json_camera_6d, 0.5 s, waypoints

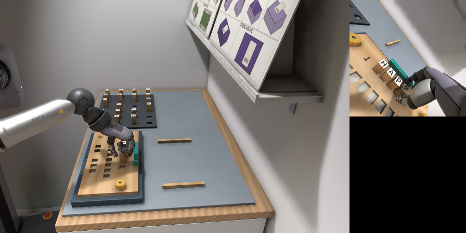R -153 109 818, -3 88 47, 99 -2 11, 16, tips 12 19 104, 13 59 105, 5 36 60, -9 34 53. Base. Camera 552, 3 -88 -47
{"arm": {"position": [-0.153, 0.109, 0.818], "rotation": [-0.109, -0.467, 0.878, 0.993, -0.020, 0.112], "gripper": 0.016, "thumb": [0.012, 0.019, 0.104], "index": [0.013, 0.059, 0.105], "middle": [0.005, 0.036, 0.060], "ring": [-0.009, 0.034, 0.053]}, "base": [0.000, 0.000, 0.000]}

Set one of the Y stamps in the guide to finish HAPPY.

{"arm": {"position": [-0.153, 0.092, 0.809], "rotation": [-0.109, -0.467, 0.878, 0.993, -0.020, 0.112], "gripper": 0.016, "thumb": [0.013, 0.019, 0.104], "index": [0.013, 0.058, 0.105], "middle": [0.005, 0.037, 0.063], "ring": [-0.009, 0.033, 0.055]}, "base": [0.000, 0.000, 0.000]}
